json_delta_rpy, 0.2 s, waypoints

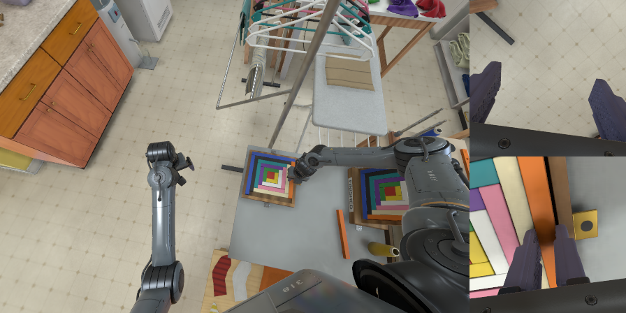R 304 -397 928, 0 0 -100, -57 -82 0, 18. L 502 99 1129, 0 0 -100, 0 100 0, 94. Base. Camera 211 -23 1863, 33 -15 -93, -41 -91 0

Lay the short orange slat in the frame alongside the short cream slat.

{"right": {"position": {"x": 1.2, "y": 0.5, "z": -0.4}, "rotation": {"roll": 0.0, "pitch": -0.1, "yaw": 0.0}, "grip": 0.32}, "left": {"position": {"x": 0.1, "y": 0.2, "z": 0.1}}, "base": {"forward": -0.2, "left": -0.1, "turn_left": 0.0}}
